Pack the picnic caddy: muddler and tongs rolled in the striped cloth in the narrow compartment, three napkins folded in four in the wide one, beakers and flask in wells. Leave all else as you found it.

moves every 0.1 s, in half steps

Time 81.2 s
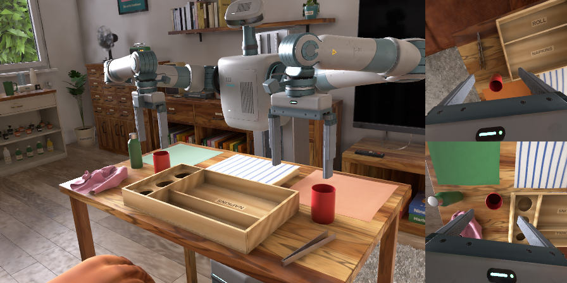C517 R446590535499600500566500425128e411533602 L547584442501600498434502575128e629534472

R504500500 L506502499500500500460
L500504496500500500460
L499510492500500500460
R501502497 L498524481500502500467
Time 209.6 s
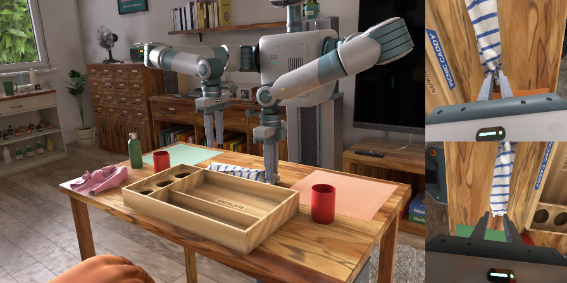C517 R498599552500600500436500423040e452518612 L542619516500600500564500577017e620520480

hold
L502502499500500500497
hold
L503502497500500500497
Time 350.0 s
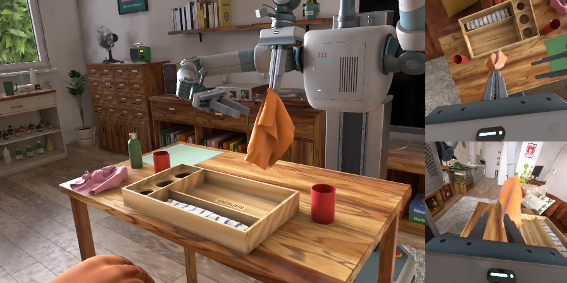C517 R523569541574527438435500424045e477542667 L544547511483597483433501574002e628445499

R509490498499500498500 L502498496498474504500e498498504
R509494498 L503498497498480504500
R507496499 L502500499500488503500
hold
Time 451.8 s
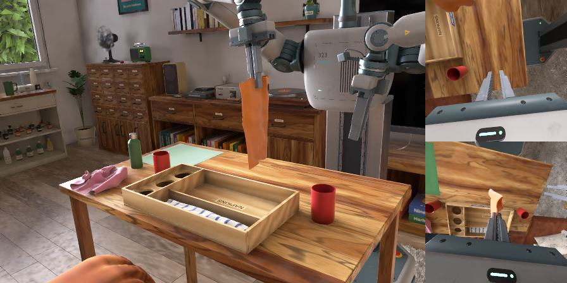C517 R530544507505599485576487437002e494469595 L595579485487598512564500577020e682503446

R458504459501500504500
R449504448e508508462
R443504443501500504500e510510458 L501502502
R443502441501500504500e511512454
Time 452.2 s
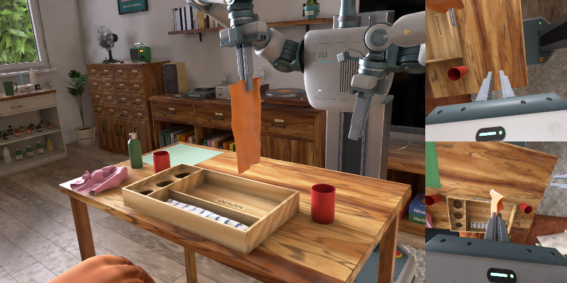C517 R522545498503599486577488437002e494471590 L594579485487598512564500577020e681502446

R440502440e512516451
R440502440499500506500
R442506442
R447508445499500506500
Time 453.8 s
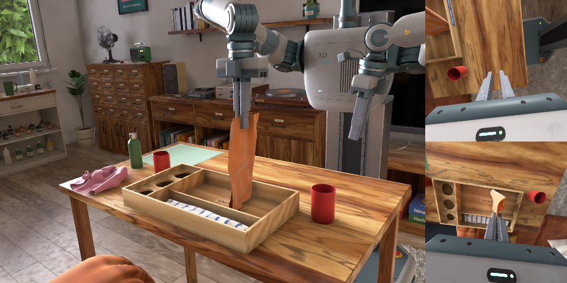C517 R517565473496600494577499436002e503485561 L595579485487598512564500577020e682503446

R543546467
R543546467501500502500e539520447
R544546466501500502500e539520450
R544544466e540520451
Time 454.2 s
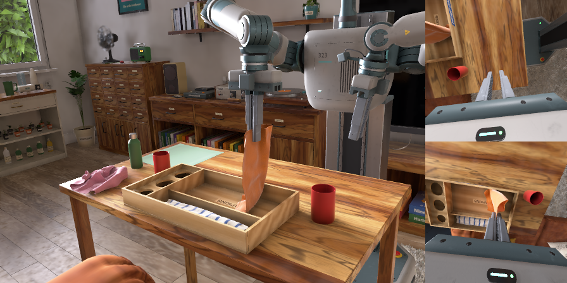C517 R524573467496600495577500436002e508489553 L595579485487598512564500577020e682503446

R544544466
R544544466
R544544466
R546544467499500498500
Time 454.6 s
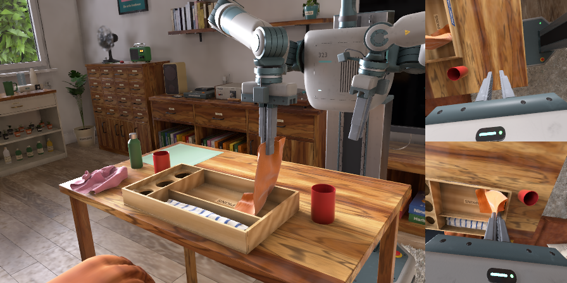C517 R532580460496600496577501436002e514494545 L595579485487598512564500577020e681502446

R544544466
R543542467502500499500
R540540470
R534532475
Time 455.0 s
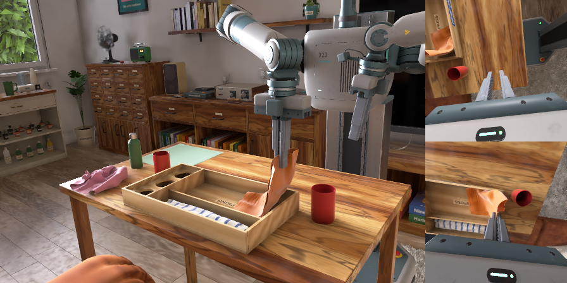C517 R539587455496600497577501436002e520501538 L595579485487598512564500577020e681502446

R523524484
R514514491
hold
hold
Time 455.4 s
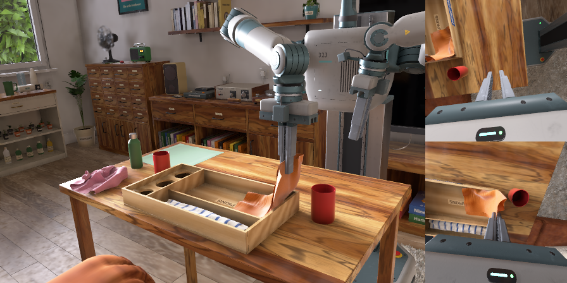C517 R541589453496600496577501436002e523503536 L595579485487598512564500577020e681502446

hold
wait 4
R498502504499500498500
R497506505497500497500
R492512509495500491500
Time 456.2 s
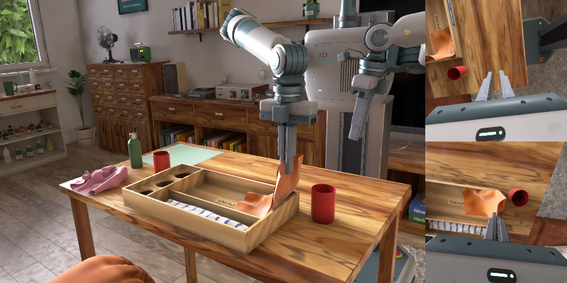C517 R541589453497600496577500436002e522504536 L595579485487598512564500577020e681502446

R485518513493500488500
R476524518489500483500e444506536
R469528523486500480500
R465528527487498477500
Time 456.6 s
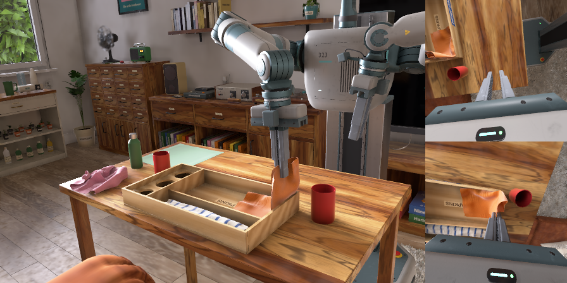C517 R538593455505599491576490436002e514505541 L595579485487598512564500577020e681502446

R465526529487498477500
R463524531487498477500
R463522531487500477500
R461522532487500477500
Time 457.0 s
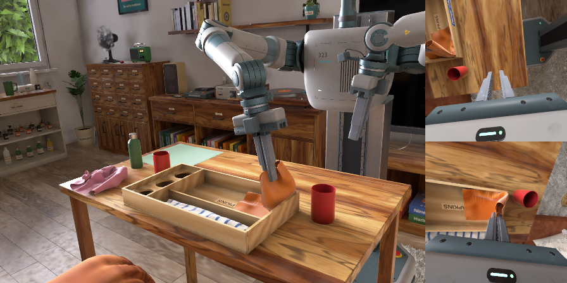C517 R532597459517597483575476438002e501510551 L595579485487598512564500577020e682502446

R461524532488500479500
R462526529486500480500
R465528529486500480500
R466532528485500482500
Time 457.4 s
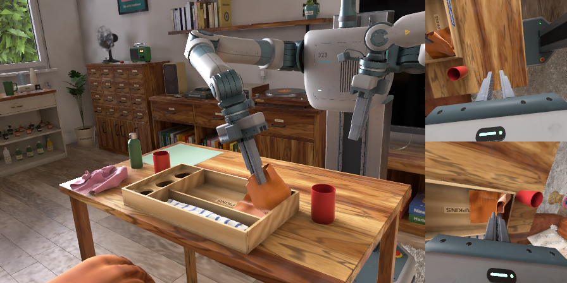C517 R525601464529593476571463440002e491517561 L595579485487598512564500577020e682503446

R467534530485500482500
R469536528486500483500e459546554
R472538526486500483500e464548553
R475540523486500483500e470548545
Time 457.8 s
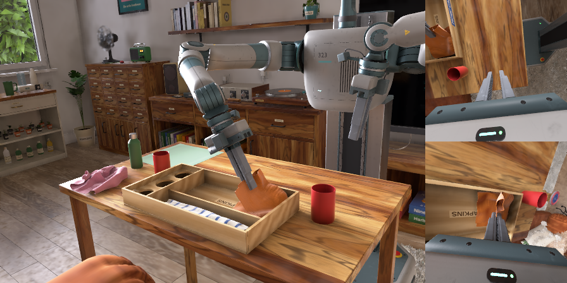C517 R520606468538587469567451444002e483526570 L595579485487598512564500577020e682503446

R477544519486500483500e473554543
R482540515487500485500e479554541
R485536513489500486500
R492526509
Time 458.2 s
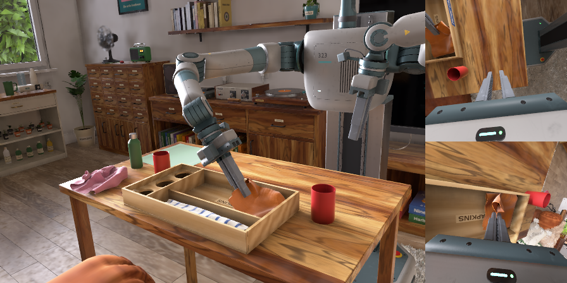C517 R517613471545581463562441448002e479535577 L595579485487598512564500577020e682503446

R495518507493502495500
hold
hold
R501502502500500500500
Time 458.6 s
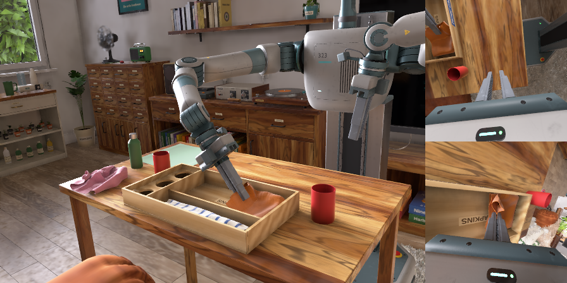C517 R516615471547579460560439449002e478539579 L595579485487598512564500577020e682503446

hold
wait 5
R501500502
hold
hold
